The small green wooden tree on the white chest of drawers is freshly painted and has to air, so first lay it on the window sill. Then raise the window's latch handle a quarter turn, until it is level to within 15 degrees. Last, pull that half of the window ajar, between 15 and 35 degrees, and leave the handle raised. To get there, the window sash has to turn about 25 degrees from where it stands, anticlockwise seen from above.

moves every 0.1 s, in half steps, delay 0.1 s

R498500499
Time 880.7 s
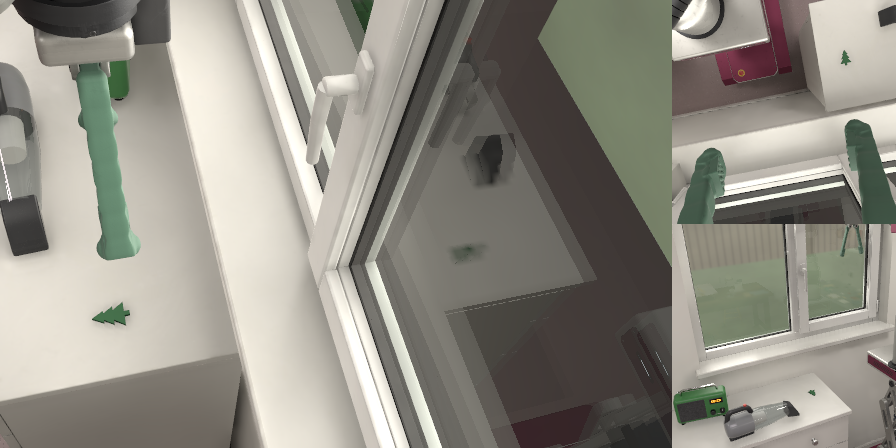C556 R481607321500600499471501596096e433582260

R495510506499492498500
R491528513501482498500
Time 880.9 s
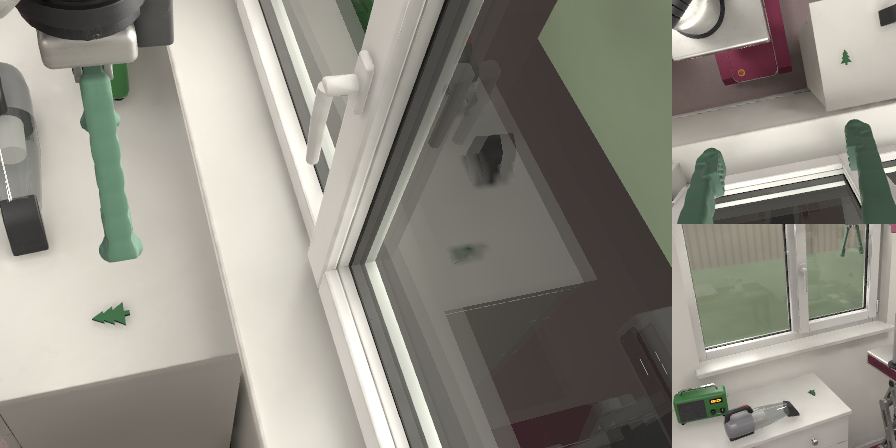C556 R482607322500600499471501596096e433582260

R488552522501468496500
R486572531502456491500
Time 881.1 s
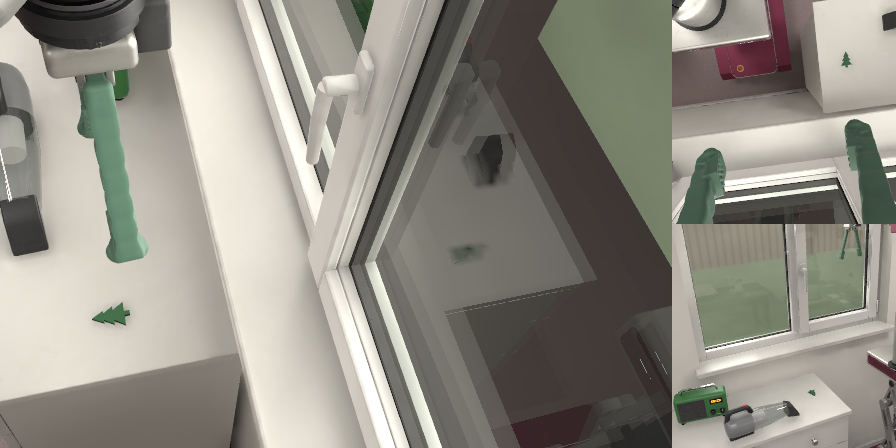C556 R481611323501600500463501593096e432582259

R487588539501446489500
R485594542501440489500
